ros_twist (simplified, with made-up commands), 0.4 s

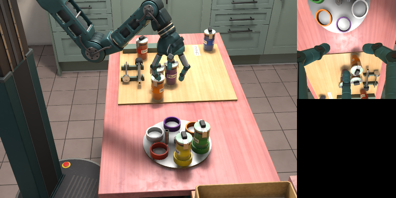R 538 -2 229, 0 0 -100, -94 33 0, 73, tips 0 -45 153, 38 22 152, -39 22 152. Base. Camera 721 -1075 962, -19 77 -61, 97 23 -2

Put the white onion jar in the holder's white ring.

twist: {linear: {x: -0.109, y: 0.250, z: -0.065}, angular: {x: 0.00, y: 0.00, z: 0.38}}
gripper: {position: 0.073}
thumb: {thumb_x: 0.000, thumb_y: 0.000, thumb_z: 0.000}
index: {index_x: 0.000, index_y: 0.000, index_z: 0.000}
middle: {middle_x: 0.000, middle_y: 0.000, middle_z: 0.000}
cmd_vel: {linear: {x: 0.000, y: 0.000}, angular: {z: 0.000}}
